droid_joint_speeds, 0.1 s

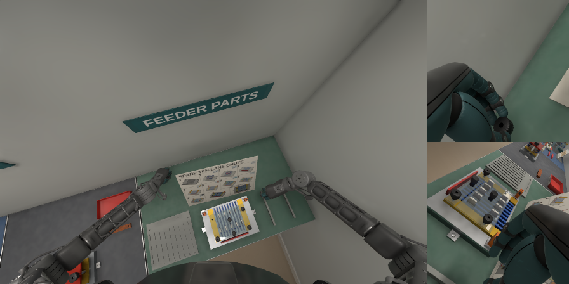R joints -6 59 -38 97 89 -59 -105, 247 -301 139, 0 0 -100, -38 93 0, 28, tips 15 25 124, 24 68 125, 7 69 125, -10 40 66. L joints -14 46 -38 96 -6 -27 51, 340 274 82, 0 1 -100, -98 21 0, 16, tips 15 -31 124, 24 -63 125, 6 -62 125, -10 -41 59. Torso joints 735. Base. Head 0 69. Camera 216 0 993, 36 0 -93, 0 -100 0

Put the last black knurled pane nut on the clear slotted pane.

[0.00, 0.00, 0.00, 0.00, 0.00, 0.00, 0.00, 0.71, 0.000, 0.000, 0.000, 0.000, 0.000, 0.000, 0.000, 0.000, 0.000, 0.000, 0.000, 0.000, -0.06, 0.13, 0.05, 0.27, 0.08, -0.16, 0.00, 0.98, 0.000, 0.000, 0.000, 0.003, -0.012, 0.003, 0.000, 0.000, 0.000, 0.000, -0.003, -0.019, 0.000, 0.000, 0.000, 0.00, 0.00, 0.00]
